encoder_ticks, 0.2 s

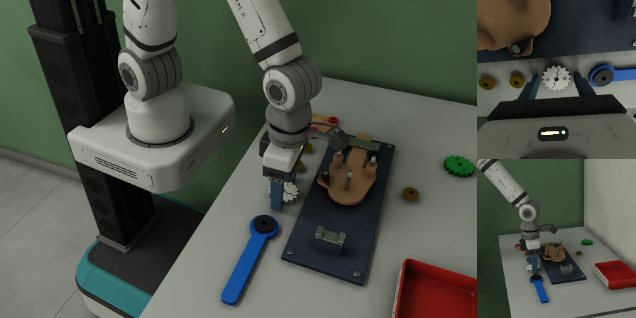R joints 16 13 128 0 39 -22, 431 -110 14, 0 0 -100, 10 -100 0, 69. Torso joints 350. Base. Camera 629 -633 562, -37 66 -65, 88 48 -1
2235,2193,3509,2044,2489,1801,69,350,0,0,2048

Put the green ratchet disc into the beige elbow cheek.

2235,2186,3506,2044,2498,1801,69,350,0,0,2048
